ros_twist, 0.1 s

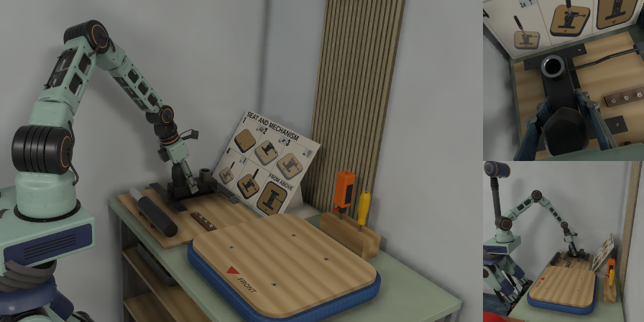R 600 226 789, 38 -5 -92, -13 -99 0, 55. Base. Camera -390 -1142 1563, 62 69 -37, 76 -65 6

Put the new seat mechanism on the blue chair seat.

twist: {linear: {x: -0.043, y: -0.177, z: 0.127}, angular: {x: 0.00, y: 0.00, z: 0.00}}
gripper: {position: 0.046}
cmd_vel: {linear: {x: 0.000, y: 0.000}, angular: {z: 0.00}}
